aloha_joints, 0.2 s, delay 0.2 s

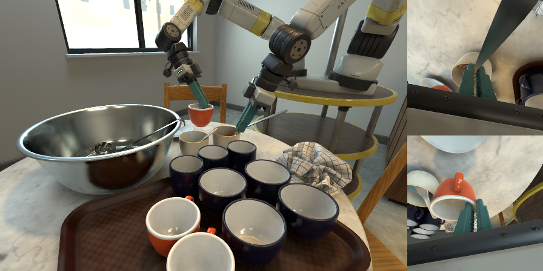R joints 52 54 47 92 -17 61 -118, 583 -233 129, -11 55 -83, -92 -37 -12, 8. L joints 6 48 27 106 -17 22 -23, 593 -72 87, 7 -39 -92, 76 61 -21, 7. Camera 1130 234 324, -69 -60 -40, -65 76 1
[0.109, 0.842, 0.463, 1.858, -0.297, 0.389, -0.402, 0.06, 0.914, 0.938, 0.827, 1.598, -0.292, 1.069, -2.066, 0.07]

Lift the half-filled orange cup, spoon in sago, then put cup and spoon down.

[0.435, 0.916, 0.698, 2.021, -0.315, 0.135, -0.604, 0.00, 0.917, 0.937, 0.830, 1.599, -0.291, 1.067, -2.068, 0.00]
